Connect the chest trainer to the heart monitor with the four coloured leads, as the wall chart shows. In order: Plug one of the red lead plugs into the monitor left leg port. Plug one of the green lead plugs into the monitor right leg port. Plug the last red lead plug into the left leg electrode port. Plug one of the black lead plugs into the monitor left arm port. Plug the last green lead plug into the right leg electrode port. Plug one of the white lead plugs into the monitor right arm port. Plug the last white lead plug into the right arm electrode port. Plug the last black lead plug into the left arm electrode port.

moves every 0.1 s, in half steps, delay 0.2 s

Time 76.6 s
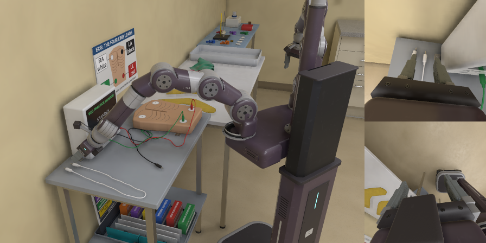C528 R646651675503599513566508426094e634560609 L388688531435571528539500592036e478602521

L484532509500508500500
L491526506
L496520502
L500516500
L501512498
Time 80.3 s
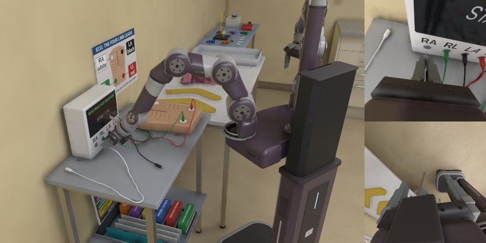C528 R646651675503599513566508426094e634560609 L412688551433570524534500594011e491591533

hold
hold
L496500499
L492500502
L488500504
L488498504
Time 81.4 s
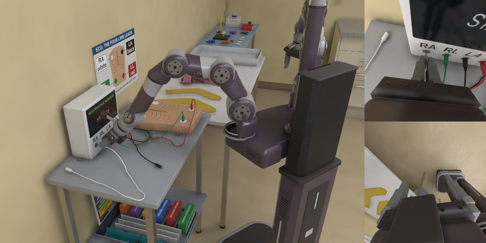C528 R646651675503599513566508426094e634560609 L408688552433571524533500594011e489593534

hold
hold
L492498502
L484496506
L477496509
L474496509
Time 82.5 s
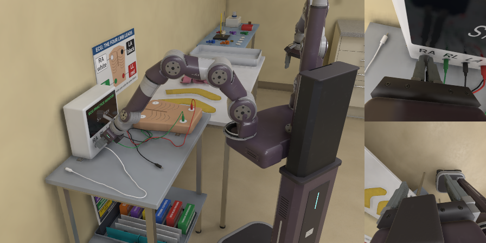C528 R647652674502599513566508426094e634560609 L405688553434572523533500594011e487594535

L500498500
L503498499
L504498498
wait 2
L503498499500500500516
hold
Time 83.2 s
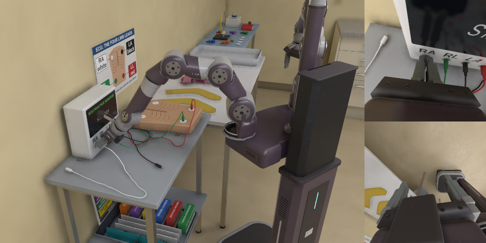C528 R646652675503599513566508426094e634560609 L405688553433570524534500594011e488594535

L503498499
hold
L509490497
L523476491
L534456482501502503500
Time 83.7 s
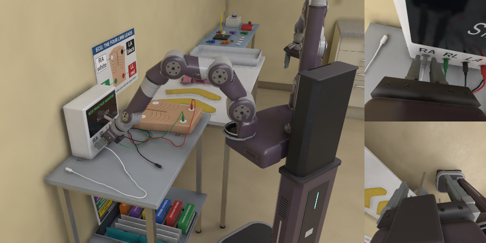C528 R646652675503599513566508426094e634560609 L406688553433570524534500594027e489593534

L534436470502504504500
L516436451506506506500
L485454430506510509500
L459480417506512506500
L443500416503512502500
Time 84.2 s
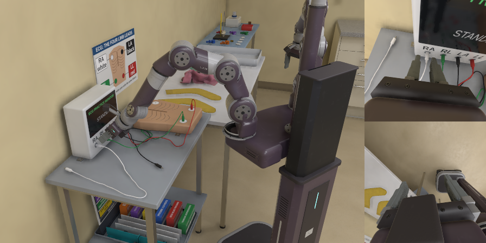C528 R646652675503599513566508426094e634560609 L411675545431567528537499593027e495583527

L434512422501510498500
L431522435498508496500
L430530451493506496518
L435536468492502494500
L448538484493500496500
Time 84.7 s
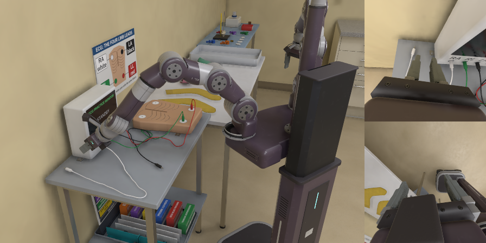C528 R646651674503599513566508426094e634560609 L394678525435567535546498589027e482595514

L462538499497500498500
L478528504
L492512504499498502500
L499498502
hold
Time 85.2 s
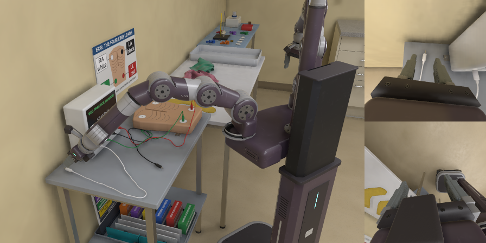C528 R646651674503599513566508426094e634560609 L383688522438571533547499588045e476607514

hold
hold
L502498501
hold
L502496501
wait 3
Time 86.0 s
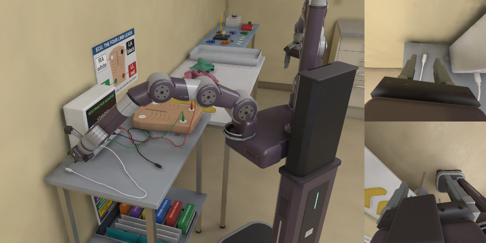C528 R646651674503599513566508426094e634560609 L383687523437571533546500589045e476607514

L494512506500504500482
L485528512500506500500
L482536512500506500500
L486534510500506500500
L491526506
L496520502
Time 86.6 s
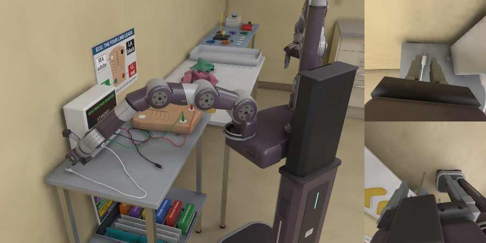C528 R646651674503599513566508426094e634560609 L380694525439571535550500587027e473616514

L500516500499500502500
L502512501
hold
L503500499
hold
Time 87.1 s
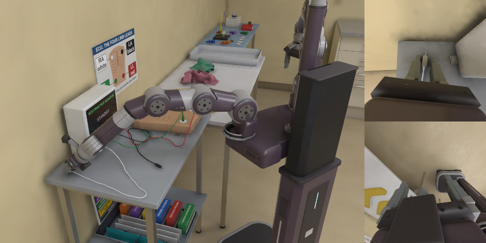C528 R646651674503599513566508426094e634560609 L379699525439571536551500586027e472621515

hold
L503500499500500500474
hold
hold
hold
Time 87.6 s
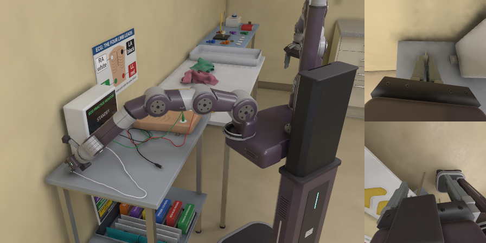C528 R646651675503599513566508426094e634560609 L379699525439571536551500586011e472621514

L511496495
L527486484
L540464483493510503500
L549440492482526509500
L558428503471538514500
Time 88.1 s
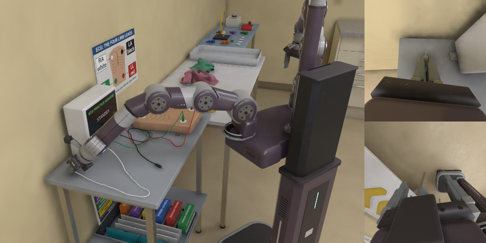C528 R646651674503599513566508426094e634560609 L383696523439571536553502585011e474614513

L568430514467542517500
L574440526464544517500
L577448537462544518500
L577454544459544518500
L575458550459542518500
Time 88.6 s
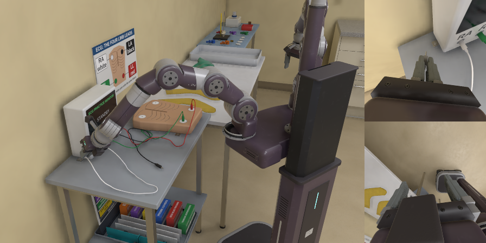C528 R646651674503599513566508426094e634560609 L401680528441572535576535555011e486591516

L574462559459542518500
L571466567457542517500
L568470572455540518500
L566474578455540518500
L562476584453538517500
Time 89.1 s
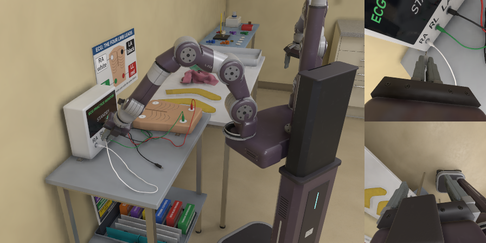C528 R646651675503599513566508426094e634560609 L421670546440575527578563500011e503578528

L558478589454536515500
L553482593454536515500
L549486595454536515500
L544490599453534512500
L540492602455532511500e509496554
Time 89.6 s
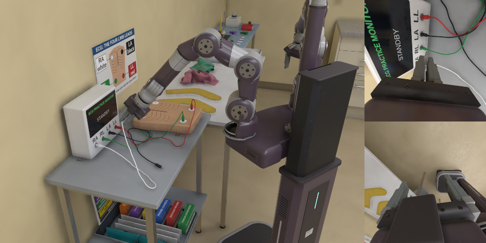C528 R646652675503599513566508426094e634560609 L434665568436575516562563453011e520576540

L535496603456530509500e503504560
Re501500503 L531500605457528507500e494506570
L525504606457528507500
L521508605458526506500
L519512602459526504500
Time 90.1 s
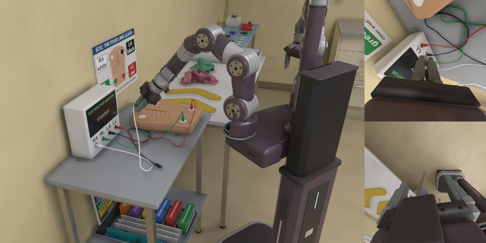C528 R646652675503599513566508426094e634560609 L443665596433574501540538416011e519577558

L515520592460524502500
L509528576463522502500
L505538554468518501500
L502542530478514500500
L499538512490508501500
